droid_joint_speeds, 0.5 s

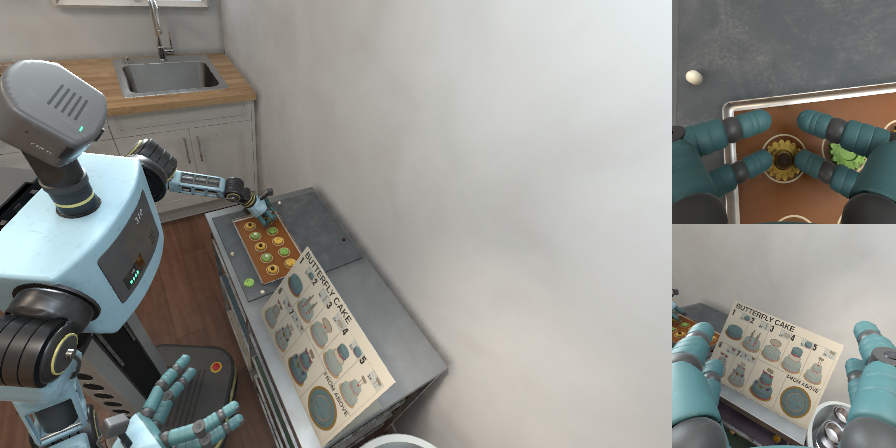R joints -8 7 58 144 -72 95 -141, 329 -267 400, 64 77 -7, 76 -60 26, 112, tips 19 -66 131, 19 66 131, -19 66 131, -19 -66 131. L joints -47 32 28 115 -150 42 -70, 337 506 32, 58 24 -78, 37 -93 0, 17, tips 19 17 109, 19 -17 109, -19 -17 109, -19 16 109. Torso joints 765. Base. Camera 455 -445 988, 10 70 -71, 99 -1 14

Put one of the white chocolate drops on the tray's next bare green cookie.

[0.00, 0.00, 0.00, 0.00, 0.00, 0.00, 0.00, 0.00, 0.000, 0.000, 0.000, 0.000, 0.000, 0.000, 0.000, 0.000, 0.000, 0.000, 0.000, 0.000, 0.04, 0.19, 0.17, -0.07, 0.23, 0.19, 0.02, 0.85, 0.000, 0.000, 0.000, 0.000, 0.000, 0.000, 0.000, 0.000, 0.000, 0.000, 0.000, 0.000, 0.000, 0.000, 0.000, 0.000]
